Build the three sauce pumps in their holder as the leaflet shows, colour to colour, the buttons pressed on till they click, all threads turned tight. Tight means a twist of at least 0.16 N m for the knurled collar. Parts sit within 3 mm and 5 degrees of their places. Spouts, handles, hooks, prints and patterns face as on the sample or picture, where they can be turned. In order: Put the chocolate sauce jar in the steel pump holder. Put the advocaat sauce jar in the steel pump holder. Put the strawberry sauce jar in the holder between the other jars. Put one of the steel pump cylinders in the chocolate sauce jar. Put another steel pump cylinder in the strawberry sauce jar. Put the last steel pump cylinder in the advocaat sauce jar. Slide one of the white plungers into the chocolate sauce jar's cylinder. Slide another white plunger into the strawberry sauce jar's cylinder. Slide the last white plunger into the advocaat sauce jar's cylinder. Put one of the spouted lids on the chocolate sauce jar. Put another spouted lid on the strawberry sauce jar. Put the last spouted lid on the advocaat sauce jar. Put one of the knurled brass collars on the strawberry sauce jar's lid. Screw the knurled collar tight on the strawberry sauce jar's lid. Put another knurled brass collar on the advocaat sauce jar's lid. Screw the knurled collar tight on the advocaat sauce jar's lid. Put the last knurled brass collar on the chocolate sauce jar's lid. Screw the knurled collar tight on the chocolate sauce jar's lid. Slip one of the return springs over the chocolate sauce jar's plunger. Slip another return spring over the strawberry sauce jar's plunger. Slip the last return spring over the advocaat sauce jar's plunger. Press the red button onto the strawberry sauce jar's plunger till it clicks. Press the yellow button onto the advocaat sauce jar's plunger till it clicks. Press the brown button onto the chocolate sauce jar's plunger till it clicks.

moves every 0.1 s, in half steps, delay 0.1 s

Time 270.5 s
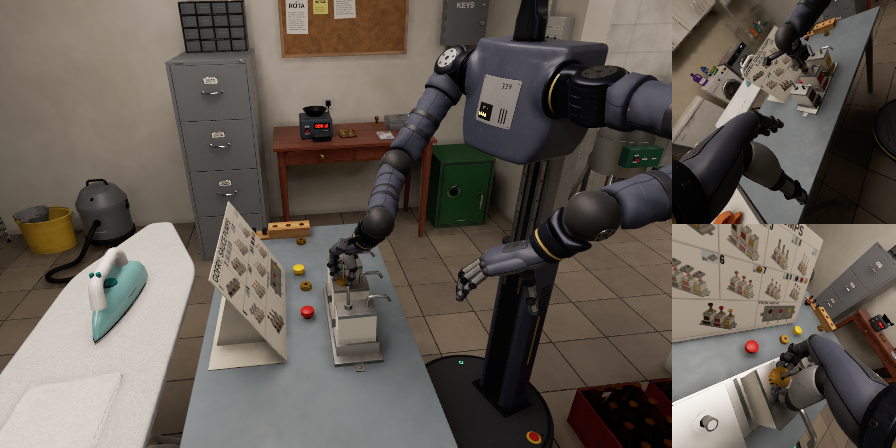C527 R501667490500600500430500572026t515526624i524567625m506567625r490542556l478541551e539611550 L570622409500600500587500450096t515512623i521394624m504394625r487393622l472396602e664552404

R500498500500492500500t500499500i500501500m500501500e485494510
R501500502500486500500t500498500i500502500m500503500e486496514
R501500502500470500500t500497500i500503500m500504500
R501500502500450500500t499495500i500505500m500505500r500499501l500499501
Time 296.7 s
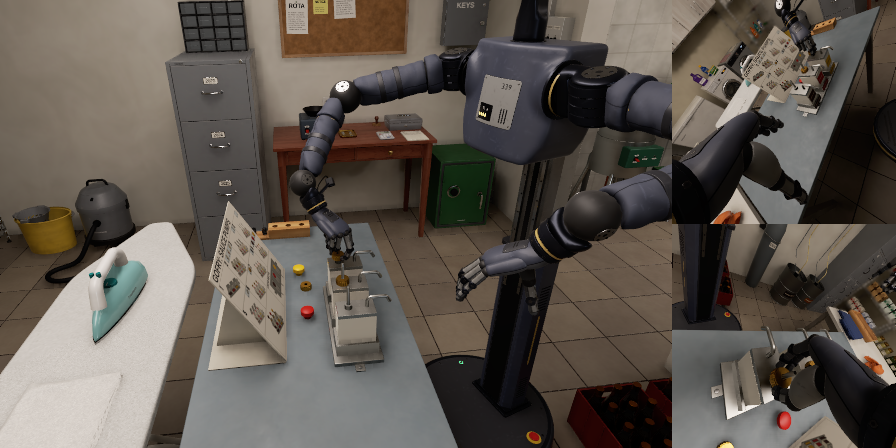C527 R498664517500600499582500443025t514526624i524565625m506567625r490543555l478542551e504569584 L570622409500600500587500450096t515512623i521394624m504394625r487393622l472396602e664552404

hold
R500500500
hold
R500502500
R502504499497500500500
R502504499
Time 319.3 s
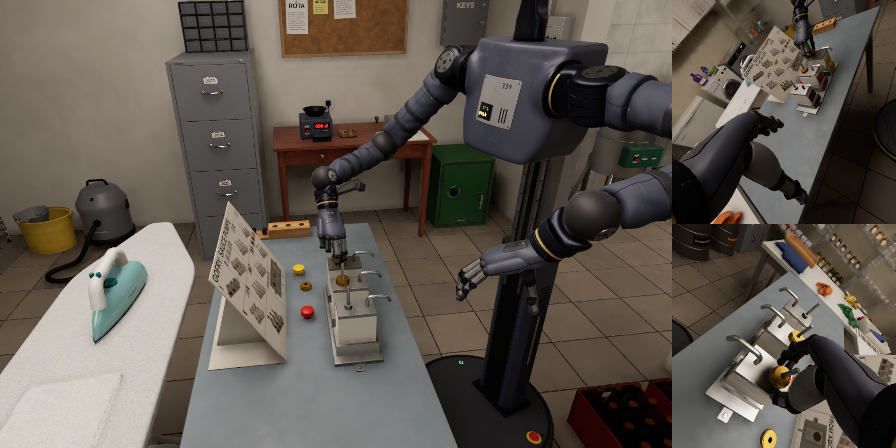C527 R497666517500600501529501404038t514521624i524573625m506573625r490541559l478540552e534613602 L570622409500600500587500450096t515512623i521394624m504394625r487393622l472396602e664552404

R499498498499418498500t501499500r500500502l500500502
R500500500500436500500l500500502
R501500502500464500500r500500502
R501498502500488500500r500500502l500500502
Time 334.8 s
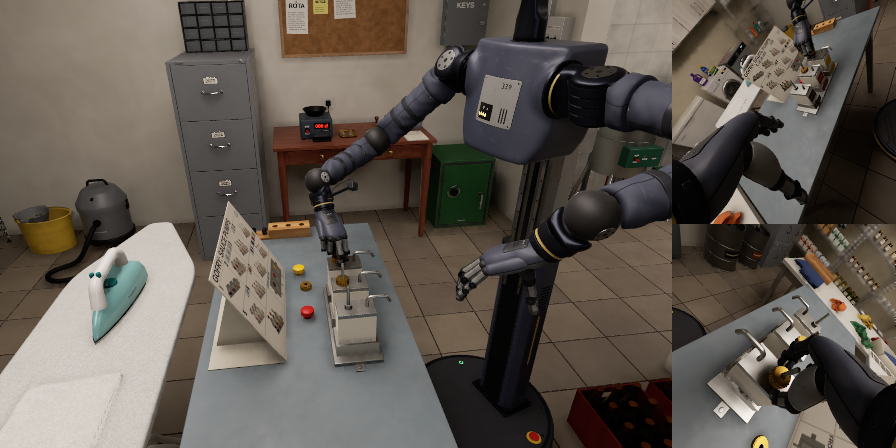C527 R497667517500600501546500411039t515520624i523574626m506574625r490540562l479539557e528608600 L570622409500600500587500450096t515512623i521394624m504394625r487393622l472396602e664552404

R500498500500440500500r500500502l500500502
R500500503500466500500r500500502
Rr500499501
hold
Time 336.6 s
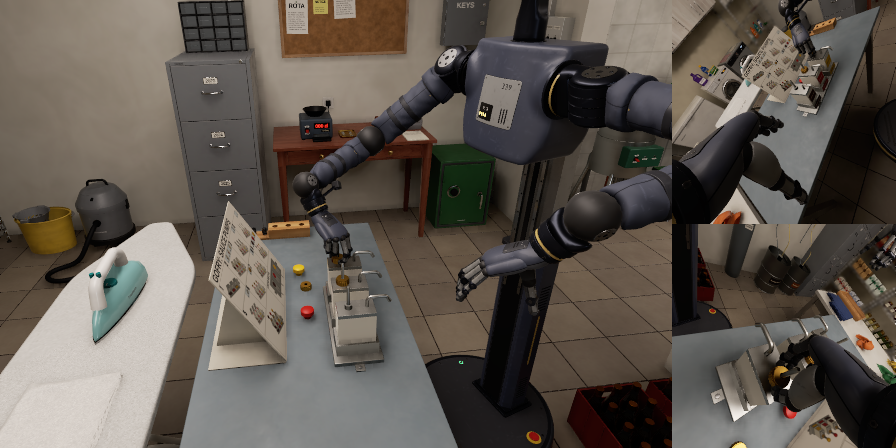C527 R497667517500600501566500425027t514526624i524567626m506567625r490541561l479540555e524606592 L570622408500600500587500450096t515512623i521394624m504394625r487393622l472396602e664552404

R500500503500594500500l500500498
R498500501500592500500t503519495i498489497m500492497r499501497l500501498
R500500500498578501500t503521494i498488497m500491497l500501498
R500500500498560501500t503522493i498487496m500490496
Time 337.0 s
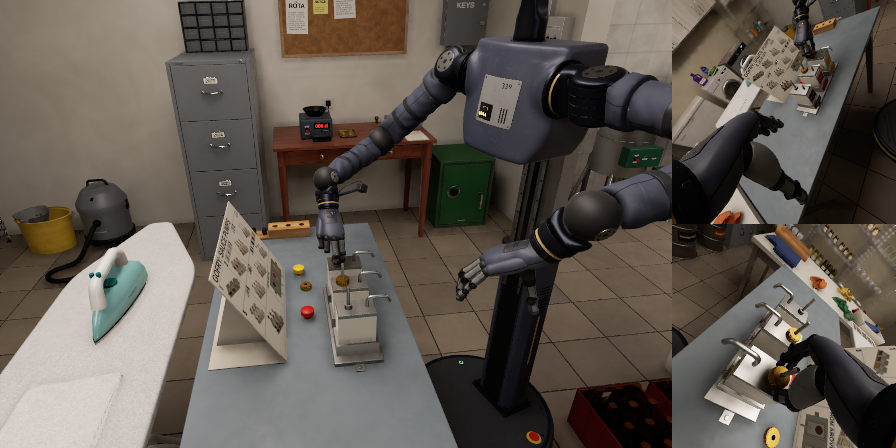C527 R497667517501600500505500400027t515526624i524567626m506567625r490541558l479541553e533610606 L570622409500600500587500450096t515512623i521394624m504394625r487393622l472396602e664552404

R500500500500534500500t503515497i499490498m500493498r500501498l500501498
R500500500500512500500
Rr500501499
Rt502516496i498491497m499494498r500501500
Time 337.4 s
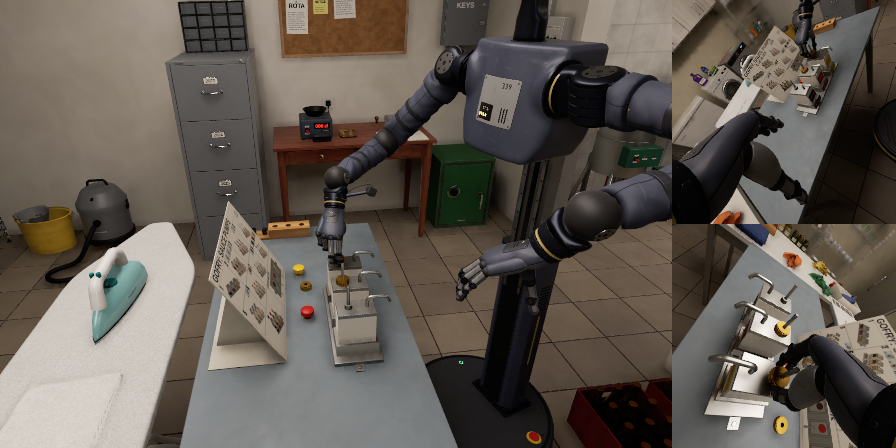C527 R497667517500600500483500401027t515525624i524567626m507566625r490542556l478542551e538613610 L570622409500600500587500450096t515512623i521394624m504394625r487393622l472396602e664552404

hold
hold
R500500500500498500500t501508498i500495499m500497499
R500500500500496500500t500499500i501500500m501500500
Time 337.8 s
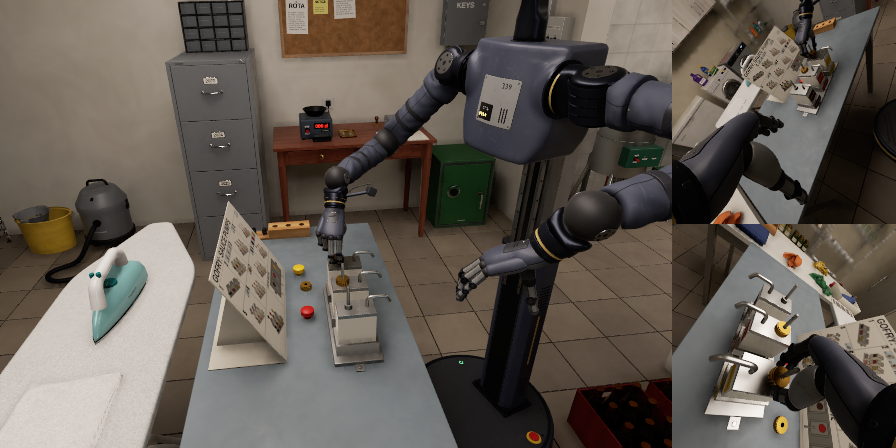C527 R497667517500600500484500401027t515525624i524567625m506567625r490543556l478542551e538613610 L570622409500600500587500450096t515512623i521394624m504394625r487393622l472396602e664552404

R500500500500492500500t500498500i500501500m501502500
R500500500500486500500t500497500i500503500m500503500
R501500502500470500500t500497500i500504500m500504500
R500500500500450500500t500496500i500506500m500505500r500499502l500499501
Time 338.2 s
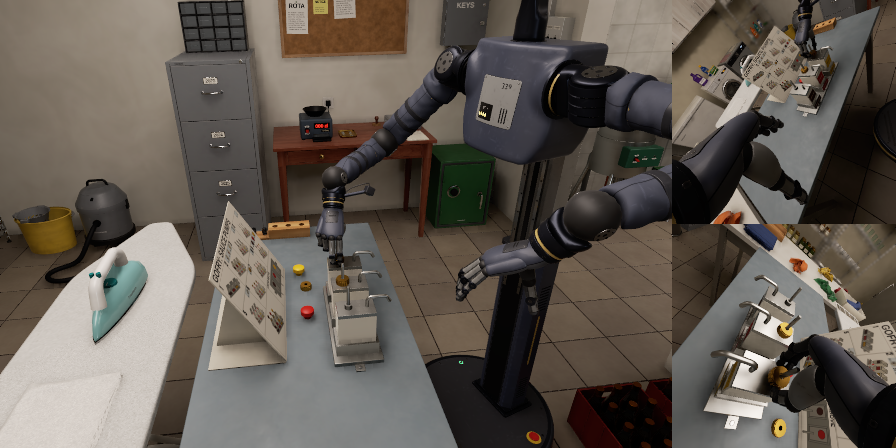C527 R497667517500600500493500400032t515522624i524570626m506569625r490543556l478542551e537612609 L570622409500600500587500450096t515512623i521394624m504394625r487393622l472396602e664552404

R498500501502422499500i500504500r500500504l501498505
R497500500500404500500t500499500r500499504l500499504
R497498497500410500500r500498507l501498504
R500498497500430500500i499499500l500499504
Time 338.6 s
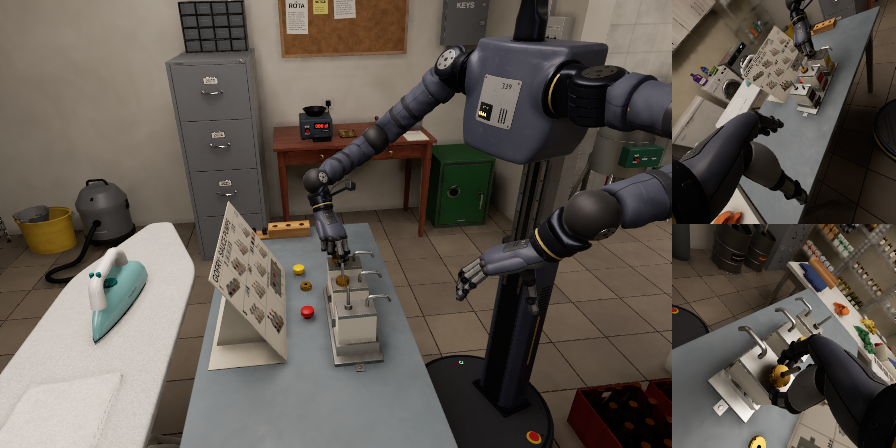C527 R497667517500600500550500413040t515520624i524575626m506573625r490542560l478540555e528608601 L570622409500600500587500450096t515512623i521394624m504394625r487393622l472396602e664552404

R502498499500460500500r500499504l501499504
R501500502500486500500r500500502
hold
Rl500500501
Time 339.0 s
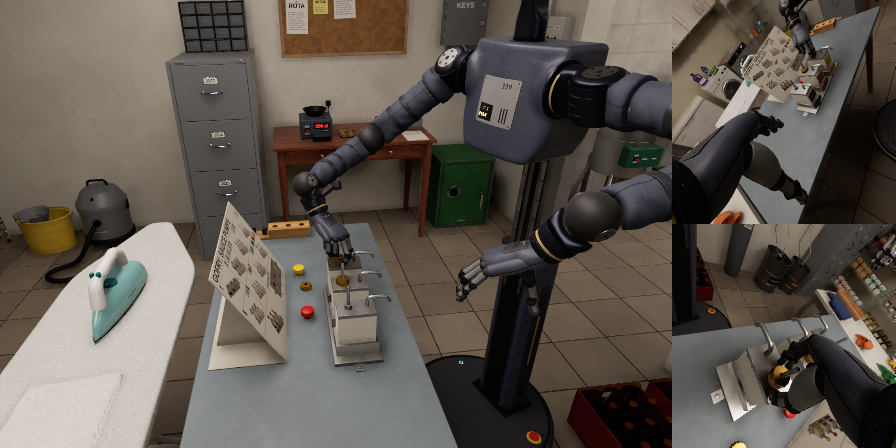C527 R497667517500600501570500428039t515520624i523574626m506574625r490540566l479539559e524605593 L570622408500600500587500450096t515512623i521394624m504394625r487393622l472396602e664552404

Rt500504500i500495500m500496500
Rt500505500i500494500m500495500
Rt500505500i500494500m500495500
Rt500504500i500499500m500495500
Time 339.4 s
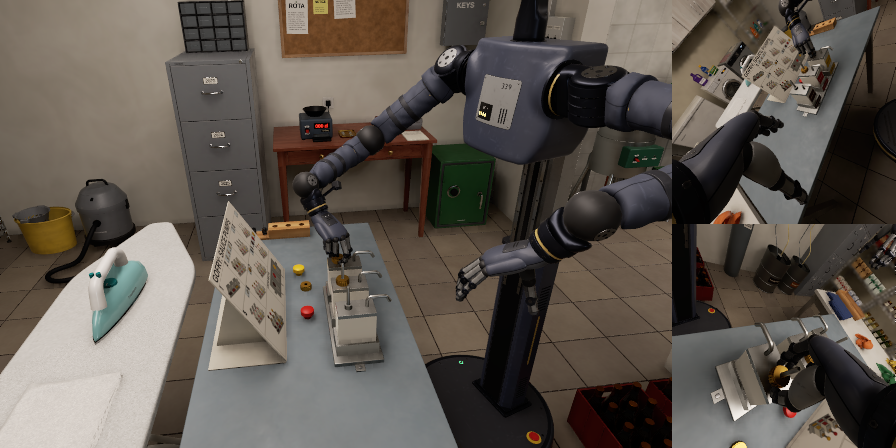C527 R497667517500600501570500428032t515524624i523570626m506570625r490540566l479539559e524605593 L570622409500600500587500450096t515512623i521394624m504394625r487393622l472396602e664552404

Rt500504500m500495500
Rt500503499i500495499m500498499
Rt501511497i499491498m500495498r500501498l500501498
Rt501516495i499489497m500492496r500500497l501500497
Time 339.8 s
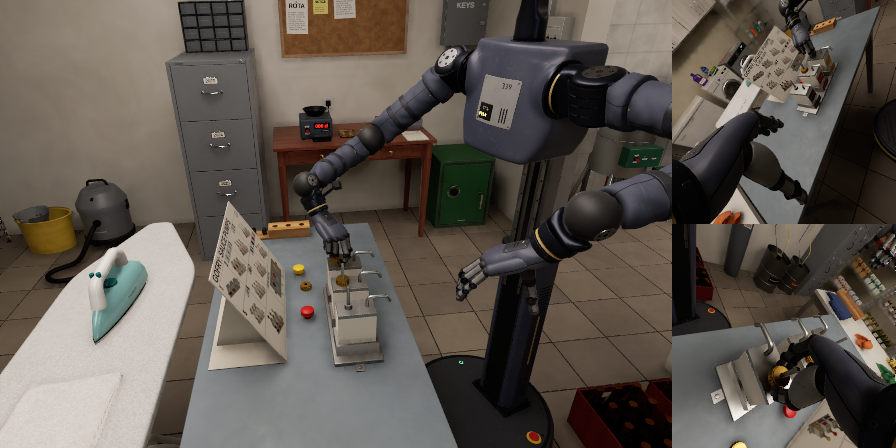C527 R497667517500600500570500428029t515525624i524569626m506568626r490540566l479539559e524605593 L570622409500600500587500450096t515512623i521394624m504394625r487393622l472396602e664552404

R501500502500502500500t501515496l501501497
R501498502500520500500t501516496i499489497r500500497l501501497
R501498502500540500500t502516496r500500497
R501500502500564500500t503517496m499492498r500500497l500500498e533522553
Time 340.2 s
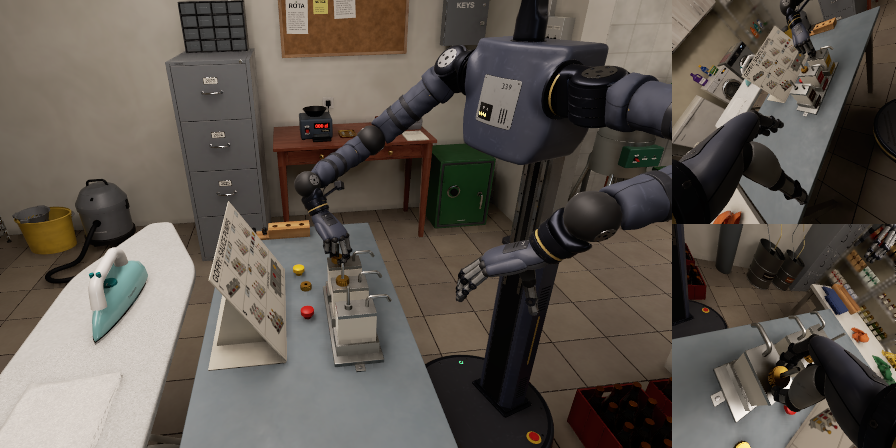C527 R497667517500600501562500421026t514526624i524567625m507567625r490540562l479540555e524605594 L570623408500600500587500450096t515512623i521394624m504394625r487393622l472396602e664552404

R501500502500584500500r500500497l500500498
R501500502500594500500t504519495i498489497m499491497l500500498
R501500502498592501500t504521494i498488497r500501497l500501498
R502500499498578501500t505522493i498487496m500490496l500501498e551528528
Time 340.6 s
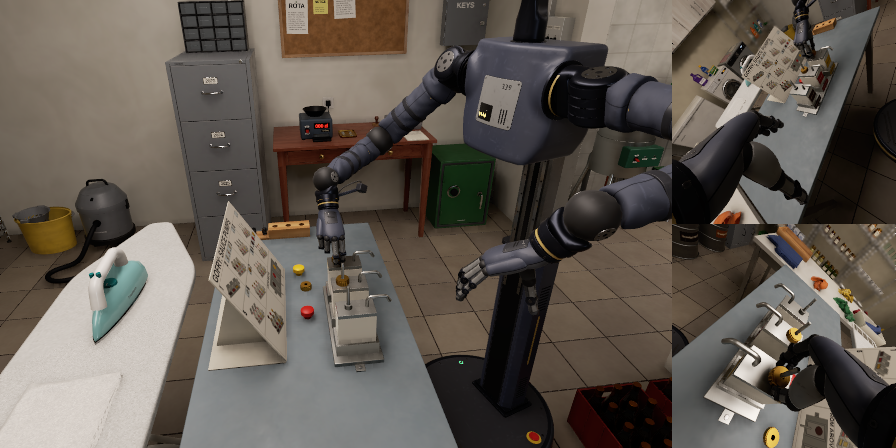C527 R497667517501600501505501400026t514526624i524567625m506567625r491540559l479540553e532610606 L570622409500600500587500450096t515512623i521394624m504394625r487393622l472396602e664552404

R502500499498560501500e558540502
R502500499500536500500r499501499l500501499
hold
hold
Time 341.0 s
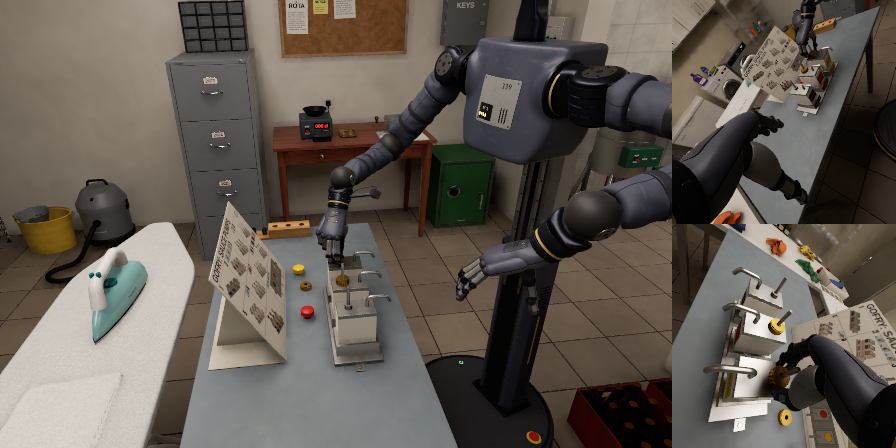C527 R497667517501600500468500405026t515527624i524567625m506566625r490541557l478542551e542616609 L570622409500600500587500450096t515512623i521394624m504394625r487393622l472396602e664552404

Rr500502499
R500498500t503517495i498490497m500493497r500501499
R500498500500498500500t501506499i499497499m500498499r500499500e506506495
R500500500500496500500t500499500i500501500m500501500e509508492
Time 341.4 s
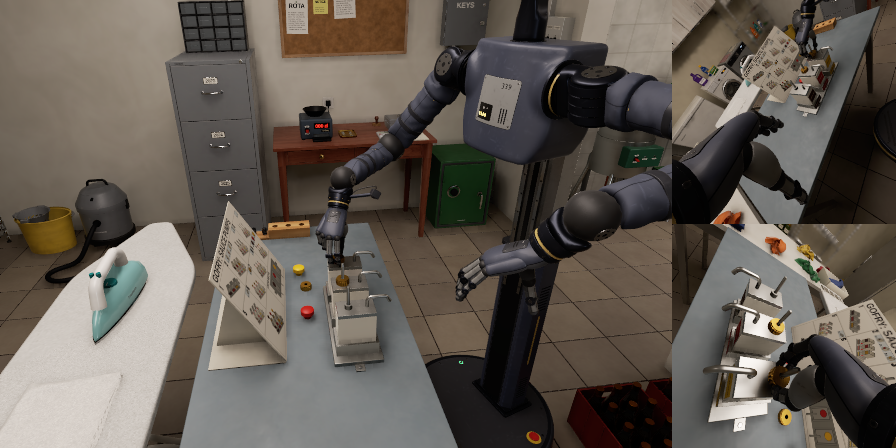C527 R497667517501600500468500405026t515526624i524567625m507566625r490543556l478542551e542616609 L570622409500600500587500450096t515512623i521394624m504394625r487393622l472396602e664552404

R500500500500492500500t500498500i500502500m500502500e505506493
R500500500500484500500t500497500i500503500m500503500e498502494
R500500500500468500500t500496500i500504500m500504500
R500500500500450500500t500496500i500504500m500505500r500498502l500498504
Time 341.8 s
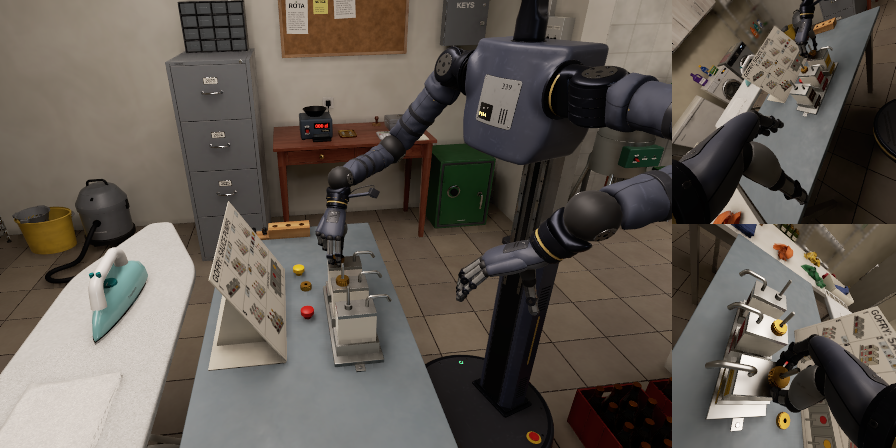C527 R497667517501600500478500403032t515523624i524571625m507570625r490541556l478542551e543617608 L570622409500600500587500450096t515512623i521394624m504394625r487393622l472396602e664552404

R498500501500424500500r500499506l500499503
R498500501500406500500l501498505
R499498498500410500500i499500500r500500504l500500503
R499498498499428498500r500500502l500500503
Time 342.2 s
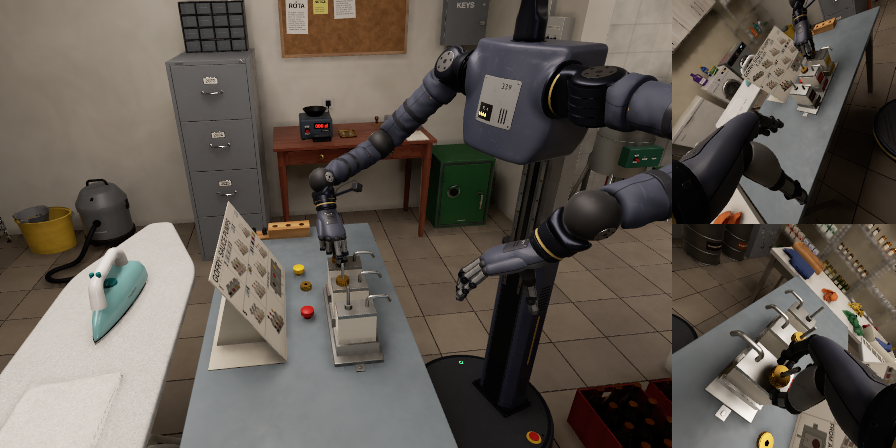C527 R497667517500600501535500406039t515520624i524574626m507574625r490540562l479540556e533612603 L570622409500600500587500450096t515512623i521394624m504394625r487393622l472396602e664552404

R500498500499460498500r500500502l500500502
R501500502500486500500r500500502
Rr500500502l500500501
Rr500500502l500500501
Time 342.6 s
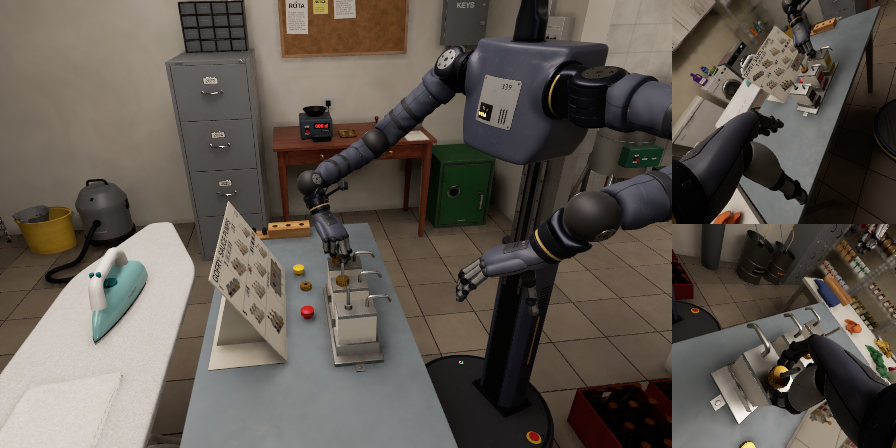C527 R497667517501600500558500419039t515520624i523574625m507574625r490540564l478540558e528609596 L570622408500600500587500450096t515512623i521394624m504394625r487393622l472396602e664552404

Rt500504500i500496500m500496500l501499502
R499500498t500505500i500495500l501499501
Ri500495500m500495500
Rt500504500i500499500m500495500
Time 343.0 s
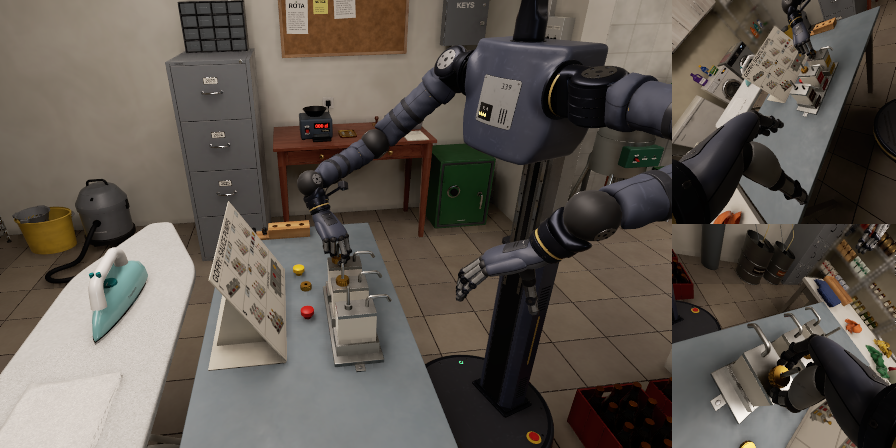C527 R497667517501600500558500418032t515524624i524570626m507571625r490540566l479539560e528609596 L570622409500600500587500450096t515512623i521394624m504394625r487393622l472396602e664552404

Rt500504500i500501500m500495500
Rt500503499i500497499m500499499
Rt501511497i499492498m500495498r500501498l500500498
Rt502519494i499488497m499491496r500500497
R500500500500504500500t502521494i499488497m499489496r500500497l501500497
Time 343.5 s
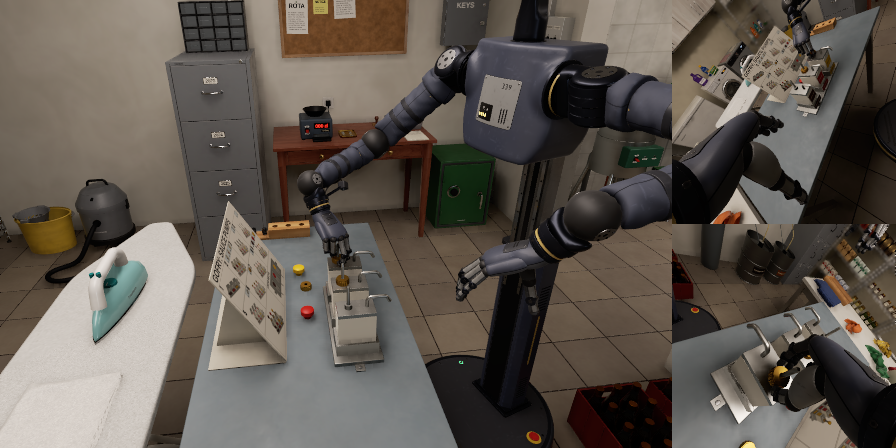C527 R497667517501600500558500418029t515526624i524569625m507569625r490540566l479539559e528609595 L570622409500600500587500450096t515512623i521394624m504394625r487393622l472396602e664552404

R501500502500520500500t501514497i499491499m500493498r500500497
R501498502500540500500i499491498r500500497l501501497
R501500502500566500500r500500497e539522545
R501500502500586500500t503516496r500500497l500500498
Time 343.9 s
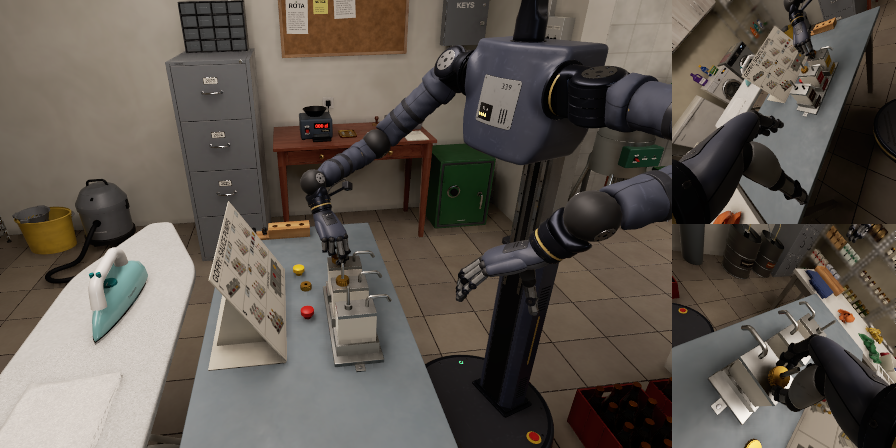C527 R497667517501600500544500410026t514526624i524568626m506567625r490540562l479539556e530610599 L570622408500600500587500450096t515512623i521394624m504394625r487393622l472396602e664552404

R503500500500594500500t504516496r500501497l500500498
R503500500500592500500t505518495i498491498m499492497l500500498e565536527
R502500499498580501500t505520494i498489497m499491497r500501498l500501498e580552494
R502500499500562503500t505521494e587558468
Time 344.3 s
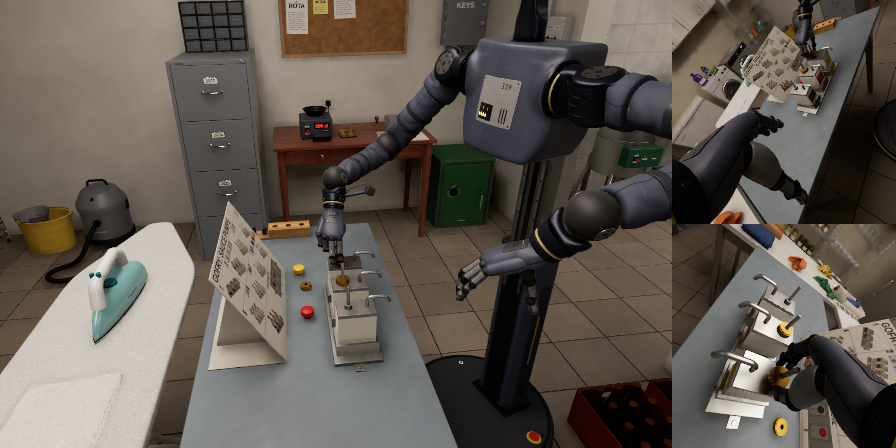C527 R497667517501600500480500402026t514527624i524568625m506567625r490541558l479540553e542616608 L570622409500600500587500450096t515512623i521394624m504394625r487393622l472396602e664552404

R502500499501536502500r499501499l500501499
Ri498488497r499501499l500501499
Rt504517495i498490497m500493497
Rt504514496i498492498m500495498r500501499
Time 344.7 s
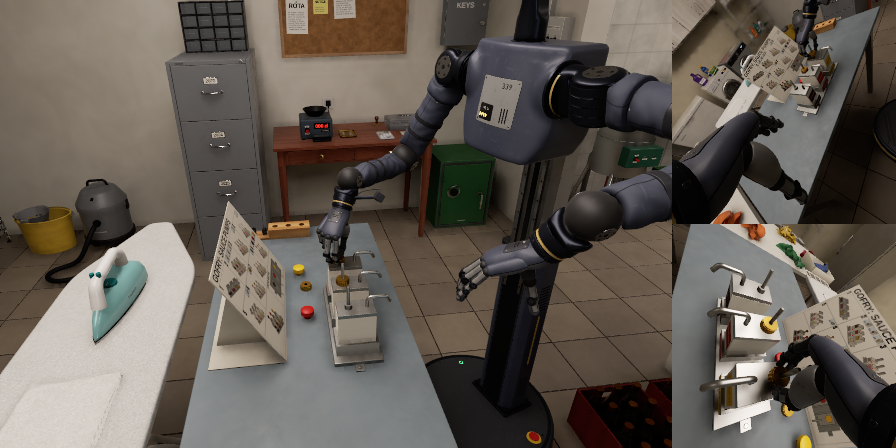C527 R497667517500600500452500412026t514527624i524568625m506566625r490541557l478541551e553624604 L570622408500600500587500450096t515512623i521394624m504394625r487393622l472396602e664552404

Rt503511498i499494499m500496499
R500500500500498500500t500504500i500498500m500499500e507506492
R500500500500496500500t499500500i501500500m500501500r500499500e510508490
R500500500500492500500t499498500i500502500m500502500e505504491
